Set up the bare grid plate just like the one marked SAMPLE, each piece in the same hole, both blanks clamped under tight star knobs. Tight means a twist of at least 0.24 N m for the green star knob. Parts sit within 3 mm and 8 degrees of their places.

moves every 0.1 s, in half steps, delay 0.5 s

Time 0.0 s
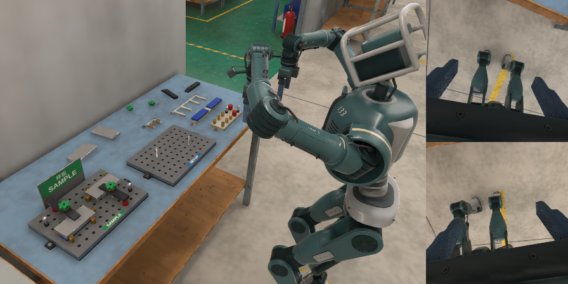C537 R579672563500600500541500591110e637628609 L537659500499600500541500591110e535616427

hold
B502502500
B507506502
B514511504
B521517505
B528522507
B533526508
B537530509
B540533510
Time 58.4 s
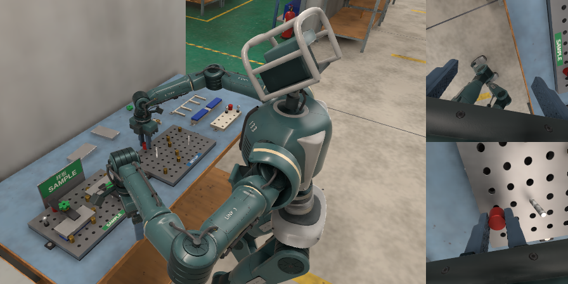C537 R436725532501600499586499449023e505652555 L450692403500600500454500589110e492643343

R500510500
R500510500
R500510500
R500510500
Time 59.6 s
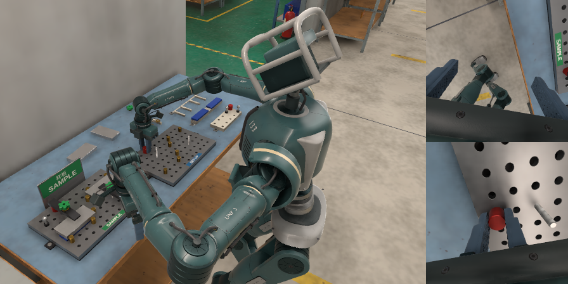C537 R436730532501600499586499449023e505655554 L450692403500600500454500589110e492643343

R500482500
R503466503
R521458524
R544454546
R561462563e560462574
R570474571e566466572
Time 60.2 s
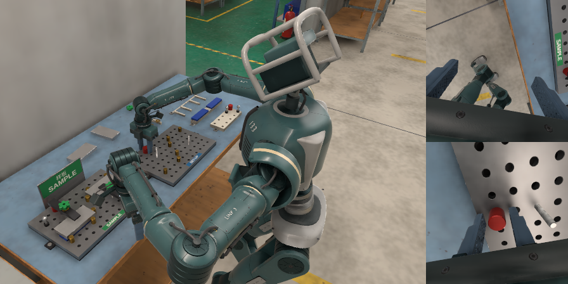C537 R436730532501600499586499449036e505655554 L450692403500600500454500589110e492643343

R574482576e573476569
R574486578e576490564
R577488579e580494559
R576490577
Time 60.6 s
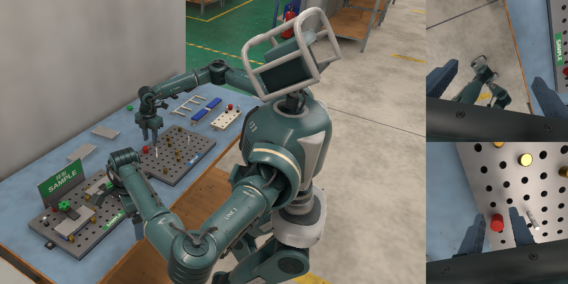C537 R443721539500600500586499449036e510649562 L450692403500600500454500589110e492643343

R576492577
R574492576
R576494577
R576498577
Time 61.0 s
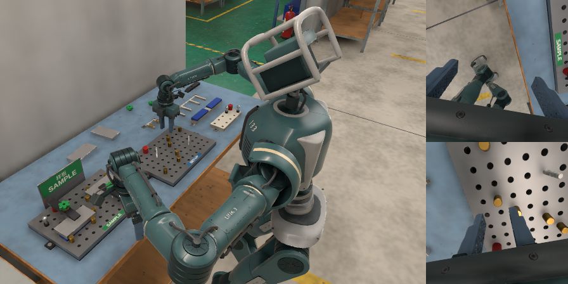C537 R459717556500600499586499449036e526644577 L450691403500600500454500589110e492642343

R576498577
R574498576
R574500576
R575502575
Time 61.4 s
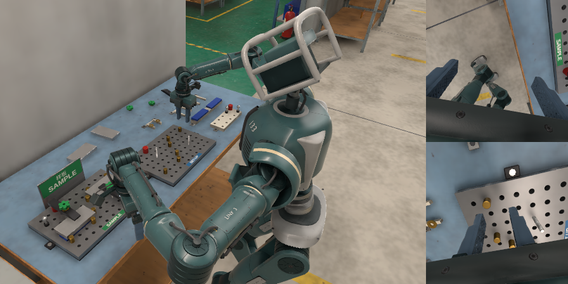C537 R476715572500600499586499449036e545644588 L450692403500600500454500589110e492643343

R576504577
R576506577
R576508577
R576510577
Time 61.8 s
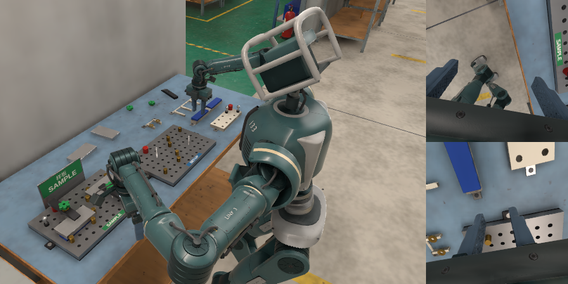C537 R492714589500600499586499449036e564646592 L450692403500600500454500589110e492643343

R576512577
R573518574
R563530565
R550540552
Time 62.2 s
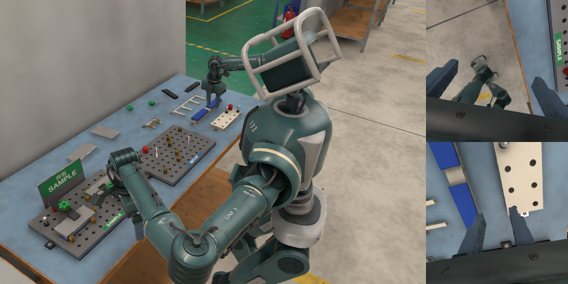C537 R509715606500600499586499449036e580650592 L450692403500600500454500589110e492643343

R530544530502502499500
R510544511
R500538500
R498528501
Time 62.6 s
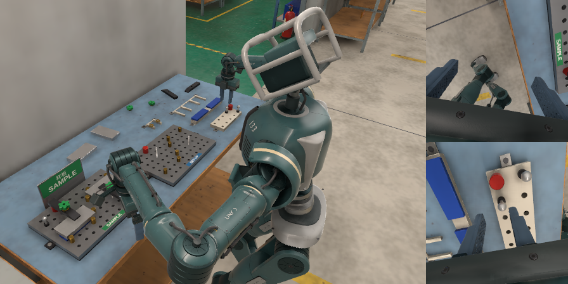C537 R525719623500600499586499449036e591652590 L450692403500600500454500589110e492643343

R498514501
R500504500
hold
hold
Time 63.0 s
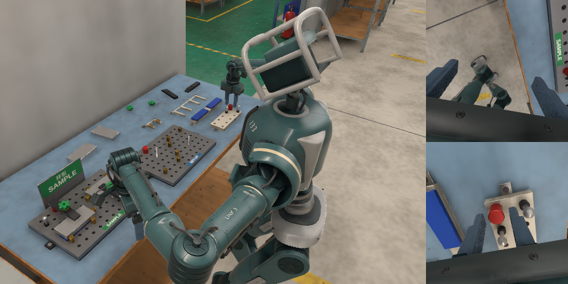C537 R531728628501600499586499449036e592653590 L450692403500600500454500589110e492643343

R500500500500500500464
hold
hold
hold
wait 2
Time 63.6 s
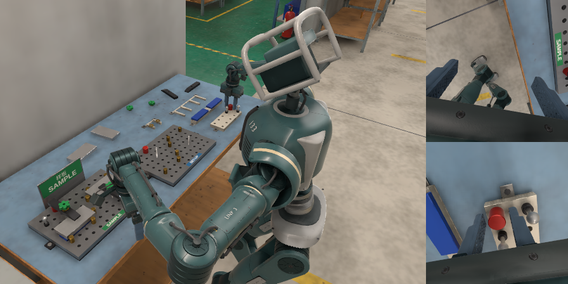C537 R531731628501600500586499449036e591653590 L450692403500600500454500589110e492643343

R500492500
R500476500
R500462500
R499452498
R495446485
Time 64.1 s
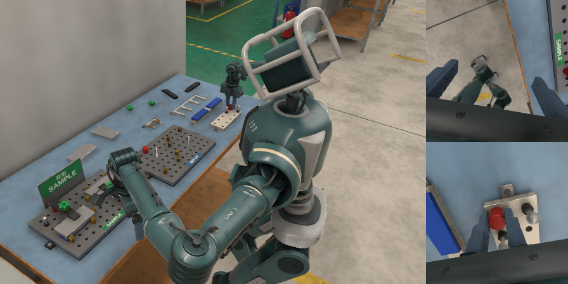C537 R531731628501600500586499449023e591653590 L450692403500600500454500589110e492643343

R485442465
R475448441
R465464419
R462480410
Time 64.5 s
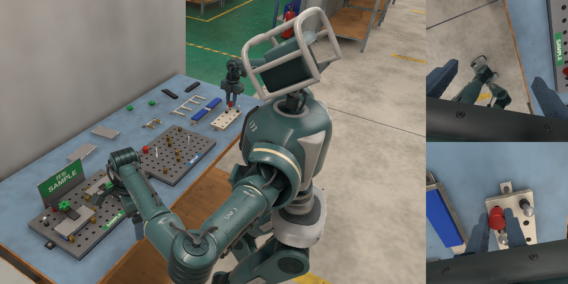C537 R531725628500600500586499449023e592653590 L450692403500600500454500589110e492643343

R460490406
R460494404
R459498402
R460502404
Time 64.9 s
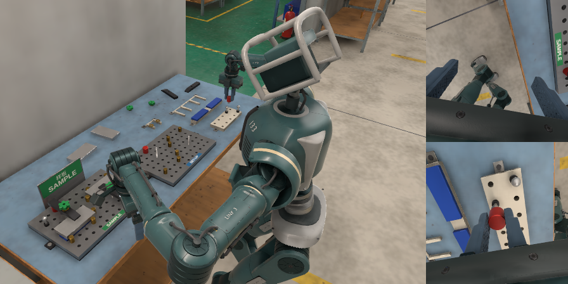C537 R527713618500600500586500449023e595652589 L450692403500600500454500589110e492643343

R458506405
R458508405e446490509
R460510404e439488509 Le501494502
R460514404e434490506
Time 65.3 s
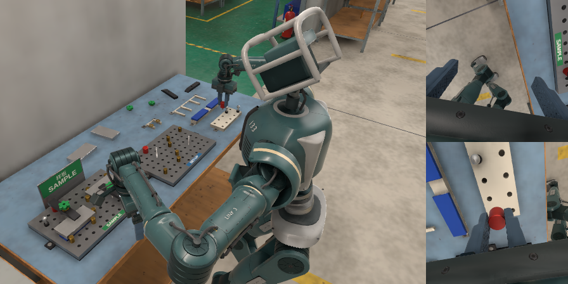C537 R518711597501600500586500449023e593652590 L450692403500600500454500589110e492643343

R460514406e427494503
R460518406e416496498
R460522406e413496493 Le498506501
R463530413
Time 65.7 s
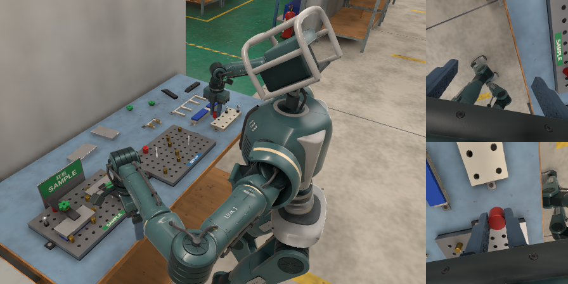C537 R509712576501600500586499449023e583651592 L450691403500600500454500589110e492642343

R467538425
R477536447
R489524476
R499512496
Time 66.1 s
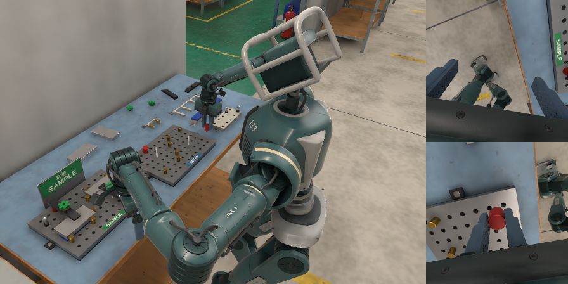C537 R500716555501600500586499449023e566649593 L450691403500600500454500589110e492642343

hold
hold
hold
hold
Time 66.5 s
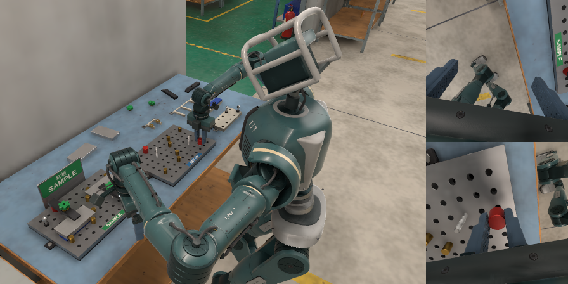C537 R494724541501600500586499449023e549651589 L450692403500600500454500589110e492643343

R500502500
R500504500
R502506499
R500508500
R500510500
R500510500
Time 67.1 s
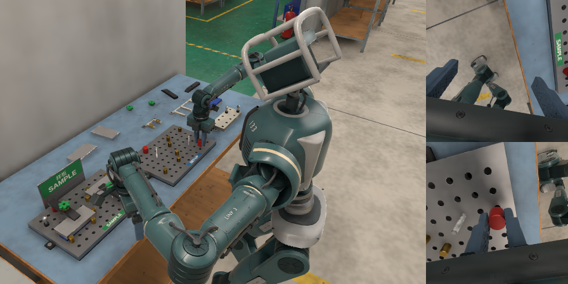C537 R494725541501600500586499449023e549651589 L450692403500600500454500589110e492643343

R500508500
R500508500
R500508500
R500508500
